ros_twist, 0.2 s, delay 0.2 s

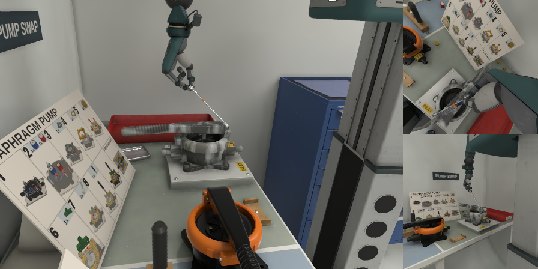R 466 -12 282, -59 -13 -80, 78 17 -60, 0, tips 16 44 122, 17 52 124, 7 44 63. Base. Camera 455 801 478, -3 -92 -39, -100 2 4

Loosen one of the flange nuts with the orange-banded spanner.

twist: {linear: {x: -0.021, y: -0.288, z: 0.016}, angular: {x: 0.00, y: 0.01, z: -1.33}}
gripper: {position: 0.000}
thumb: {thumb_x: 0.000, thumb_y: 0.000, thumb_z: 0.000}
index: {index_x: 0.000, index_y: 0.000, index_z: 0.000}
middle: {middle_x: 0.000, middle_y: 0.000, middle_z: 0.000}
cmd_vel: {linear: {x: 0.000, y: 0.000}, angular: {z: 0.00}}
